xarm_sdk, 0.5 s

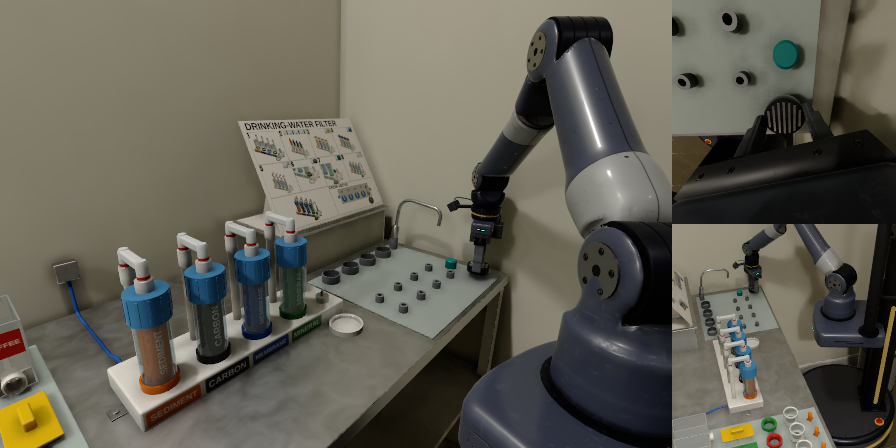R 475 -263 37, 0 0 -100, 54 -84 0, 54. Base. Camera -82 498 418, 82 -49 -31, -51 -86 1
arm.set_servo_cartesian([475.4, -262.6, 37.0, 179.9, 0.1, 32.4])
arm.set_gripper_position(415)
base.move(0.0, 0.0, 0.0)

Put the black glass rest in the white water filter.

arm.set_servo_cartesian([445.5, -141.7, 54.6, 180.0, 0.0, 32.5])
arm.set_gripper_position(340)
base.move(-0.1, -0.1, 0.0)
